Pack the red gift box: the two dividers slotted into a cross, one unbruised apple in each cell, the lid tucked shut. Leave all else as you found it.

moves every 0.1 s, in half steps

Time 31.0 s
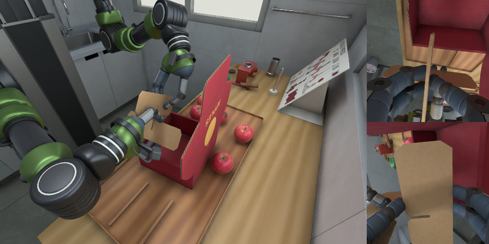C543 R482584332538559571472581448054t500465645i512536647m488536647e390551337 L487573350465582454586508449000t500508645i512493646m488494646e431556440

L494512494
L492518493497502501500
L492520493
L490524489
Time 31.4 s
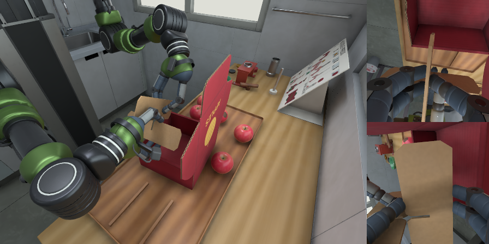C543 R482584332538559571472581448054t500465645i512536647m488536647e390551337 L486577348464581453585507448000t500508645i512493646m488494646e431556440

L488528484
L487534479
L487536479
L485538478
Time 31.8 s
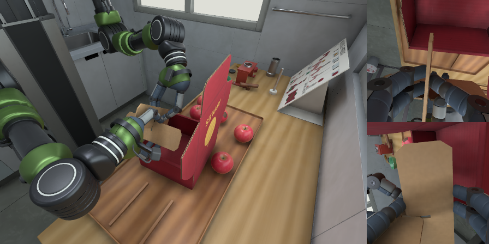C543 R482584331538559571472581448054t500465645i512536647m488536647e390551336 L484582345464581453585507448000t500508645i512493647m488494646e430556440

L485536478501500498500
L488530481505500496500
L488524484510500494500
L489520487513500494500
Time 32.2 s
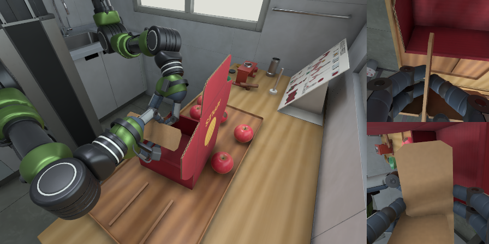C543 R482584331538559571473581448054t500465645i512536647m488537647e390551336 L482587342466583456585507448000t500508644i512493647m488494646e429556439

L491516488513500494500
L493512492
hold
L498498503498500499500
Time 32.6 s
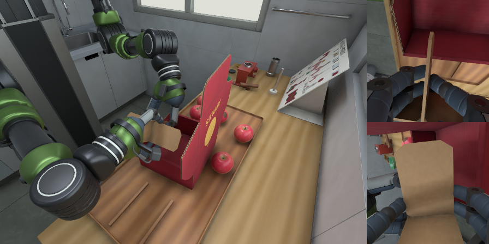C543 R482584331538559571473581448054t500465645i512536647m488537647e390551336 L482589340468586460585508448000t500508644i512493647m488494646e430556437

L502492508496500502500i500516492m500515493
L501492510
hold
hold
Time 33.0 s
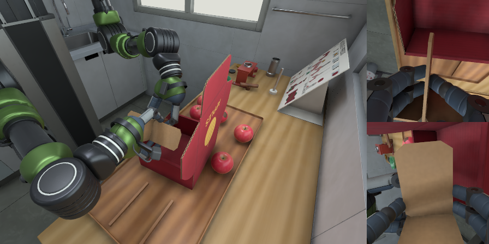C543 R482584332538559571473581448054t500465645i512536647m488536647e390551337 L482588341467584458585508448000t500508645i512493647m488494646e430556438

R497500501500500500500 L499496502
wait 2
R499498502
hold
L501496503
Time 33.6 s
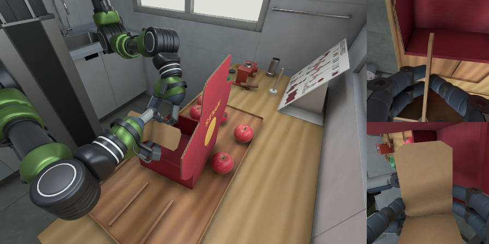C543 R482584331538559572473581448054t500464645i512536647m488536647e390551336 L482588341467584458585508448000t500508644i512493647m488494646e430556438

hold
hold
R499500502500500500500t500510499i500491499m500491499
Rt500501500i500500501m500500501
Rt500499500i500502500m500502500
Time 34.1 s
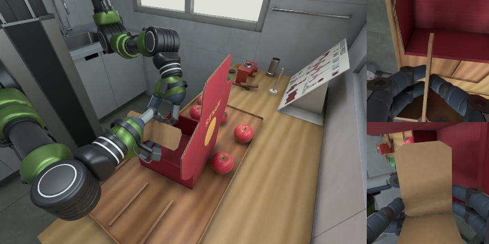C543 R482584331538558572473581448057t500463645i512537647m488536647e390551336 L482588341467584458585508448000t500508644i512493647m488494646e430556438

Rt500498500i500503500m500503500
Rt500497500i500504500m500504500
Rt500493500i500508500m500508500
Rt500489500i500509499m500511499
Rt500492500m500511498
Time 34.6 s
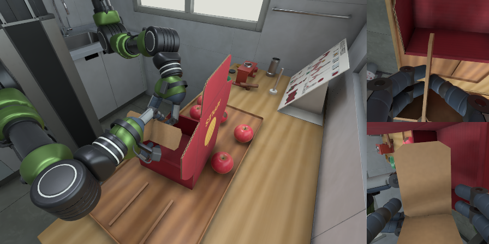C543 R482584331538558572473581448071t500456645i512544647m488544647e390551336 L482588341467584458585508448000t500508644i512493647m488494646e430556438

Rm500508499
Ri500501500
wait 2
Rt500500501m500499500
Rm500498500
R489484487m500497500
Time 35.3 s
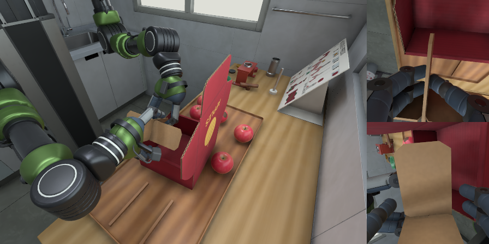C543 R482584331538558572473581448081t500451646i512547647m488551646e390551336 L482588341467585458585508448000t500508644i512493647m488494646e430556438

R475462460500502500500m500497500
R460440433500506500500m500497500
R452430419500512500500
R450434415500518500500 L499500513507500495500
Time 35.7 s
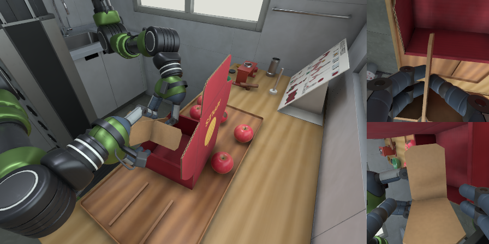C543 R477576322540558570471581449079t500451646i512547647m488548646e387551334 L482588341467585458585508448000t500508644i512493647m488494646e430556438

R450446415500522500500 L501504533519500488500
R450470415500526500500 L509508549531500483500
R449504413500526500500 L517510554537500480500
R449532413500526500500 L529510549540500479500
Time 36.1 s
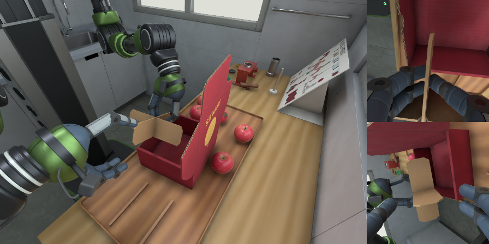C543 R470569308549558565465581453079t500451646i512547647m488547646e382552331 L483589347473591469586508449000t500508644i512493647m488494646e429556438

R451550409500526500500 L538510543540500479500
R460546426500520500500 L550510534540500479500
R475528455 L560510528538500478500
R490510485497504501500 L565518519537500480500
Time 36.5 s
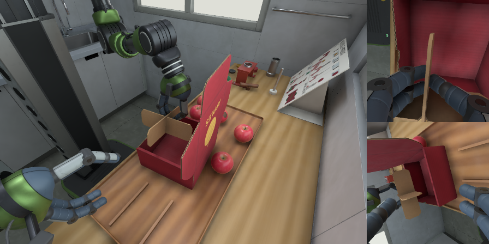C543 R462577292558558557459582460079t500451646i512547647m488547646e379551328 L492592355486599494587509451000t500508644i512493647m488494646e432554433

R497500501497502501500 L564530514532500481500
L551532509524500486500
hold
hold
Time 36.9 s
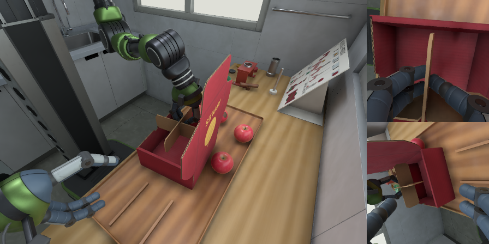C543 R462578292558559556458581459079t500451646i512547647m488547646e378552328 L502597357495599511588510453000t500508644i512493647m488494646e436551427

hold
hold
hold
L501500503
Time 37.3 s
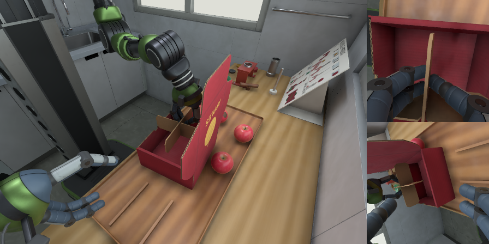C543 R461578292558559556458581459079t500451646i512547647m488547646e378552328 L502597357495599511588509453000t500508644i512493647m488494646e436551427

R501498505 Li500517491m500514493
hold
hold
L498498503
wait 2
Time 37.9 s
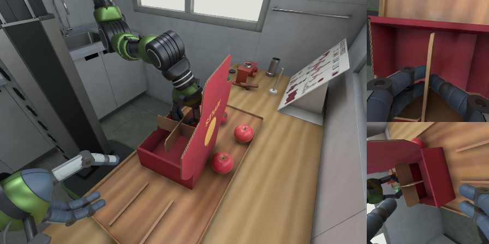C543 R462578292558559556458581459079t500451646i512547647m488547646e378552328 L502597357495599511588509453000t500508644i512494646m488494646e436551427

L498514503496498502500
L500532504493498505500
L500560504493498505500
L500582504
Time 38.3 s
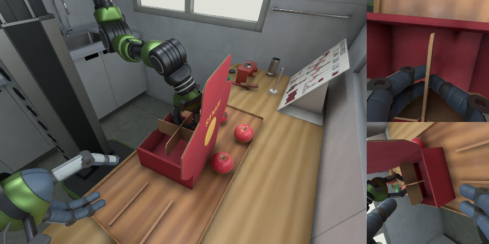C543 R462578292558559556458581459079t500451646i512547647m488547646e378552328 L502604357493599507588510454000t500508644i512494646m488494646e436551428

L498598503
L498598503
L499580502
L499554502t500488495i500513494m500511495
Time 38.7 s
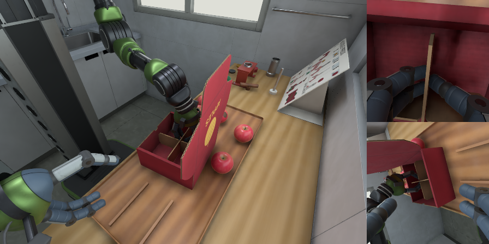C543 R462578292558559556458581459079t500451646i512547647m488547646e378552328 L502620357492599507588510454000t500508645i512494646m488494646e436551428

L499528502t500496498i500504498m500504498
Lt500501500i500499500m500499500
Lt500502500i500498500m500498500
Lt500503500i500497500m500497500
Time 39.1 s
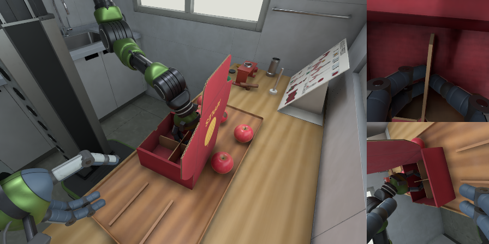C543 R462578292558559556458581459079t500451646i512547647m488547646e378552328 L502622357493599507588510454002t500510645i512492647m488492647e436551428

Lt500504500i500496500m500496500
Lt500505500i500495500m500495500
Lt500503500
hold
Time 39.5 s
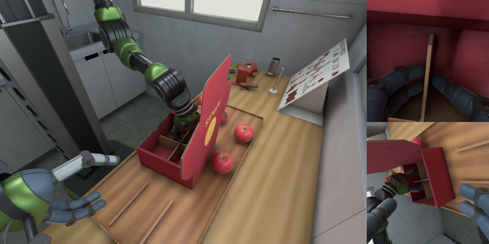C543 R462578292558559556458581459079t500451646i512547647m488547646e378552328 L502622357493599507588510454011t500514645i512487647m488487646e436551428

Lt500501501
hold
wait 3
L499466502t500508500i500491500m500492500
L499432502t500516500i500483500m500483500
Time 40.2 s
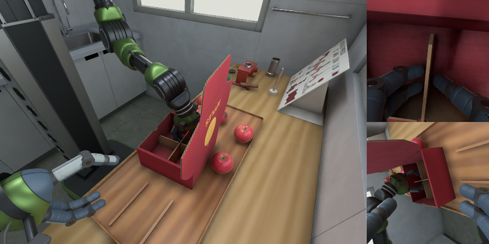C543 R462578292558559556458581459079t500451646i512547647m488547646e378552328 L502621357493599507588510454015t500517646i512485647m488485646e436551428

L498400499t500523500i500476500m500476500
L494390494498500499500t500526500i500473500m500473500
L492380486493504496500
L490374481486508492500
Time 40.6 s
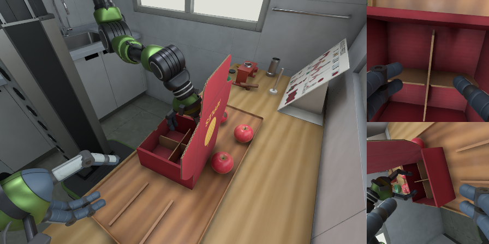C543 R462578292558559556458581459079t500451646i512547647m488547646e378552328 L501603356494600505588508453069t500544646i512458647m488458647e435552429

L498372496481504489500
L510378519477496489500
L532400556477482489500
L551426583479472492500
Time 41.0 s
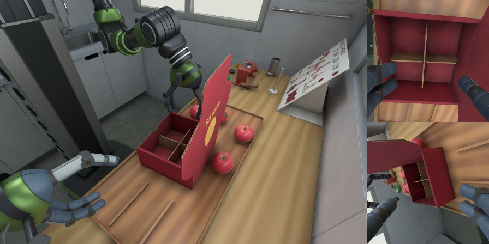C543 R462578292558559556458581459079t500451646i512547647m488547646e378552328 L503582357501600492589496454077t500548646i512453647m488454647e434554432

L567456604485464494500
L575476611490462494500
L577494610494464494500
L582504606497468494500
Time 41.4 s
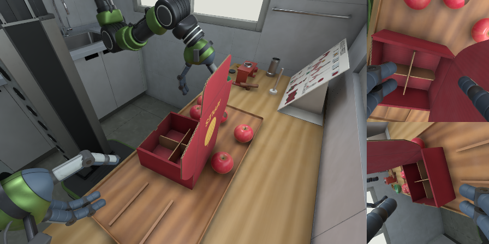C543 R462578292558559556458581459079t500451646i512547647m488547646e378552328 L515576375507599485596489475077t500548646i512453647m488454647e434555440

R499498502 L595516588496472491500
L607526567495476488500
L616538542490478489500
L618550527482476492500
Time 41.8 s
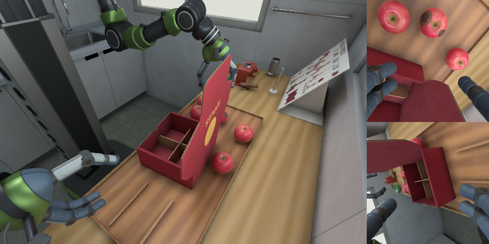C543 R462578292558559556458581459079t500451646i512547647m488547646e378552328 L533580387515598484598484491077t500548646i512453647m488454647e438555442

L614562518473474498500
L608568514467472501500
L594570506463472504500
L578570492460474505500
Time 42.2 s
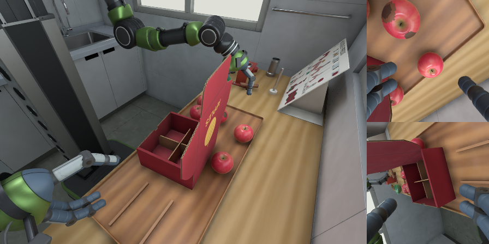C543 R462578292558559556458581459079t500451646i512547647m488547646e378552328 L553591390518594469598484509077t500548646i512453647m488454647e448551442

L557570470458476508500
L539568449457480510500
L517566431457484514500
L502560425460486516500
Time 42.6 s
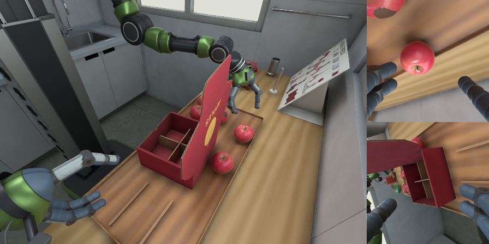C543 R462578292558559556458581459079t500451646i512547647m488547646e378552328 L562604382517584449597495525077t500548646i512453647m488454647e456547440

L493542445472490512500
hold
hold
hold
